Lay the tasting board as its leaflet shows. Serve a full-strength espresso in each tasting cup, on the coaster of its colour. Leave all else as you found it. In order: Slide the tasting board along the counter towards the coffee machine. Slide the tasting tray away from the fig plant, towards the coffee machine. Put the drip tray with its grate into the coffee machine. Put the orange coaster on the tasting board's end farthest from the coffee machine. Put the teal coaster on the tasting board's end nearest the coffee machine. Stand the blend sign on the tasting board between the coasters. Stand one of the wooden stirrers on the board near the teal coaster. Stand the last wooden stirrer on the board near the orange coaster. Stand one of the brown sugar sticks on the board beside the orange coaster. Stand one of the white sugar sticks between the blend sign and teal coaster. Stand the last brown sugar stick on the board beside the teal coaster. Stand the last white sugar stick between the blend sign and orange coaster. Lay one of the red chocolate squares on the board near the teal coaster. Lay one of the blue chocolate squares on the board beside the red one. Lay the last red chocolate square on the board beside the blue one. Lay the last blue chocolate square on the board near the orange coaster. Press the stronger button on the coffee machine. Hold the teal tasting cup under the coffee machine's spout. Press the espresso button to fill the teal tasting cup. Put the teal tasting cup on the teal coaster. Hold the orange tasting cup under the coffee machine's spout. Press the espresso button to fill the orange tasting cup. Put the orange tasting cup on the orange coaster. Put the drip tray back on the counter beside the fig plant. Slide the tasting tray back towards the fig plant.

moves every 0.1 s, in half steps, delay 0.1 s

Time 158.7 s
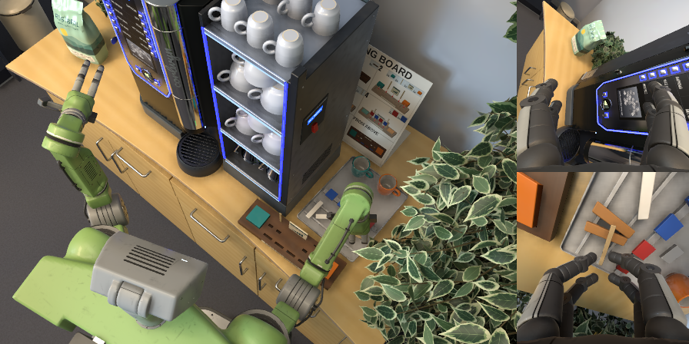C563 R573856379518598498515499599016t518484646i518516647m482516647r482485647e522827322 L379762448492544589546422543126t518574647i518426647m482426647r482574647e390809377

R502498499498518501500
R500498500499516503500
R502498499500516500500
R502498499500518500500
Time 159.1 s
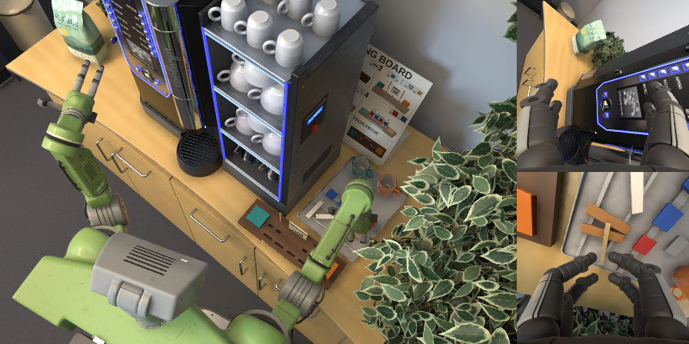C563 R574856379518598495529500596016t518484646i518516647m482516647r482485647e523826324 L379762448492544589546422543126t518574647i518426647m482426647r482574647e390809377

R502498499501516502500
R502498499501516502500
R501498497500512500500
R501498497500506500500
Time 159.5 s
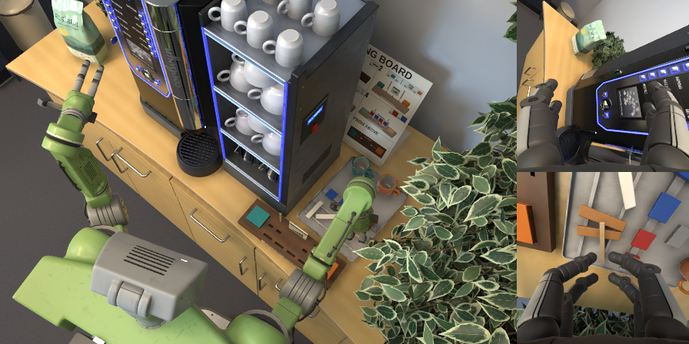C563 R574856379516598493538500592016t518484646i518516647m482516647r482485647e524824325 L379762448492544589546422543126t518574647i518426647m482426647r482574647e390809377

hold
hold
R499514496
R499528496
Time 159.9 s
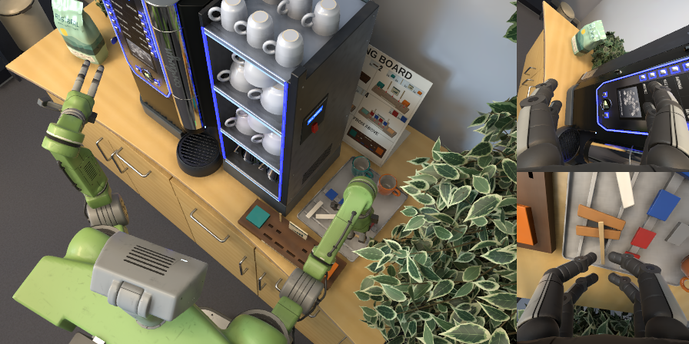C563 R574857379516598493539500592016t518484646i518516647m482516647r482485647e524825325 L379762448492544589546422543126t518574647i518426647m482426647r482574647e390809377

R499534496501498502500
R499532498
R499526498
R499518498
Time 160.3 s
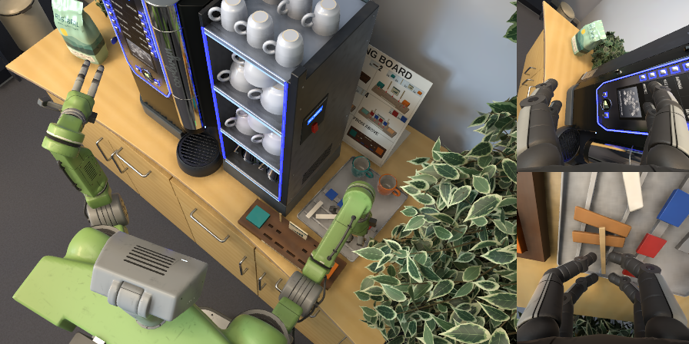C563 R574864379515599493538500592016t518484646i518516647m482516647r482485647e523831324 L379762448492544589546422543126t518574647i518426647m482426647r482574647e390809377

hold
R499502498
hold
hold
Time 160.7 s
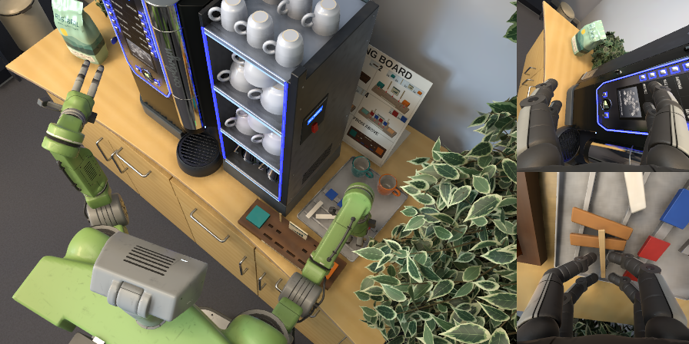C563 R573865379515599494538500592015t518484646i518515646m482516647r482485647e523831324 L379762448492544589546422543126t518574647i518426647m482426647r482574647e390809377

Rt500502500i500498500m500497500r500503500
Rt500505500i500495500m500495500r500505500
Rm500495500r500505500
Rt500505500i500495500m500494500r500506500
